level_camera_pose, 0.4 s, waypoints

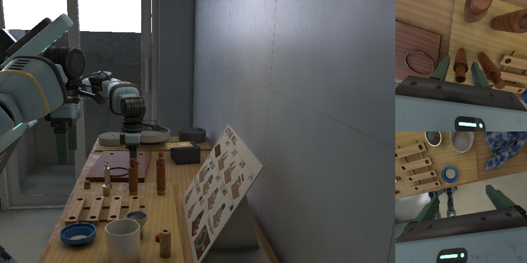R -299 280 883, -1 100 -1, 13 -1 -99, 110. L -217 459 1323, 0 100 1, 10 1 -99, 50. Base. Camera 1358, 1 24 97, 100 -3 0
R425570471499600499513499401110 L446615581500600501510501401050 B500500500

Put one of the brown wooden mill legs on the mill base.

R425570471500600500512500401110 L446617581500600501511501401050 B501501500
